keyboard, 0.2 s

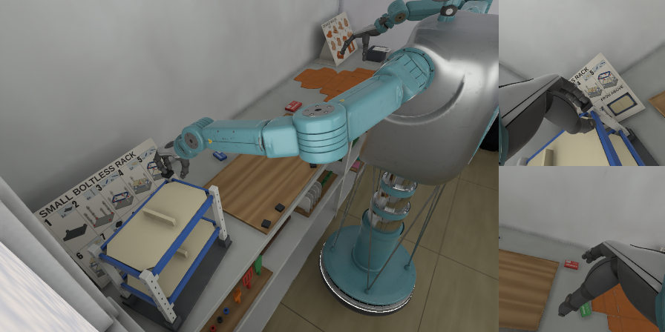R 438 481 1289, -33 92 -23, -61 -2 79, 96, tips 15 -12 123, 21 106 124, 4 106 125. L -253 540 619, -17 98 8, 88 18 -43, 39, tips 16 -19 124, 23 -71 126, 5 -75 127. Base. Camera 835, -4 65 76, 100 6 0

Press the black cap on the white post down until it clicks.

L> r8 z2 index -1 -2 -1 middle -1 0 -3
